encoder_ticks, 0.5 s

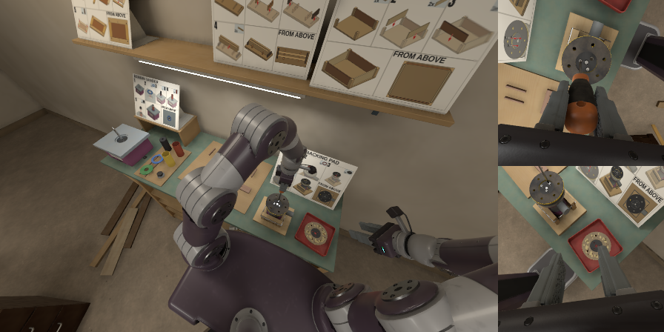R joints 40 3 29 128 59 42 33, 324 -245 380, 33 47 -82, 82 -58 -1, 44. L joints -21 21 28 95 0 36 117, 421 48 332, 0 0 -100, -99 -11 0, 33. Torso joints 965. Base. Camera 10 29 973, 55 25 -80, 42 -91 0
2505,2079,2373,3503,2721,2522,2420,44,1806,2282,2371,3131,2047,2453,3383,33,965,0,0,2048

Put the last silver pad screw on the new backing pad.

2506,2079,2373,3503,2721,2522,2420,44,1803,2287,2378,3131,2041,2437,3931,0,965,0,0,2048
